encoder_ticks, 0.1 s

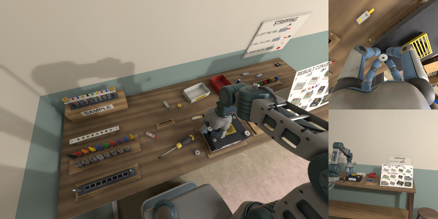R joints -17 -66 13 111 0 56 166, 262 396 105, 0 0 -100, 12 -99 0, 29, tips 0 -23 157, 24 0 158, 0 25 157, -25 0 158. Torso joints 578. Base. Head 70 58. Camera -36 228 696, 18 50 -85, 94 -34 0
1859,1293,2194,3315,2049,2683,3935,29,0,-23,157,24,0,158,0,25,157,-25,0,158,578,0,0,2048,2844,2708

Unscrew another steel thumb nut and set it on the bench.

1858,1292,2194,3318,2048,2680,3947,21,0,-18,157,19,0,158,0,20,157,-20,0,157,578,0,0,2048,2843,2708
